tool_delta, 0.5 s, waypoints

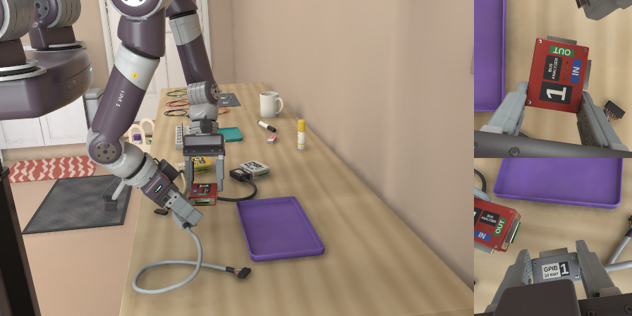R -117 410 819, 58 77 27, 43 0 -90, 57. L -93 420 957, -1 91 -42, -100 0 4, 59. Camera 491, -1 34 94, 100 4 0

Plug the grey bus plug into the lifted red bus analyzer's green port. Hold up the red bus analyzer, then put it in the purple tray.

R551520495526500468490 L523437459491501518490
